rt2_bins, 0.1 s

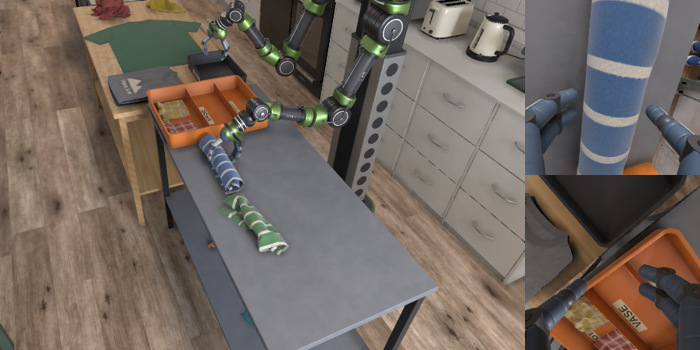R 515 -377 192, 11 -8 -99, -81 57 -14, 59, tips 0 -38 145, 12 38 147, -12 38 146. L 703 184 46, 37 2 -93, 93 4 37, 78, tips 0 48 146, 12 -47 147, -12 -47 147. Base. Camera 1169 1389 1083, -36 -67 -65, -90 43 5

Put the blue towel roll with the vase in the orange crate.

0 128 128 128 128 128 128 135 128 128 128 128 128 128 128 128 128 128 128 127 128 128 128 87 128 128 128 128 128 128 128 128 128 128 128 128
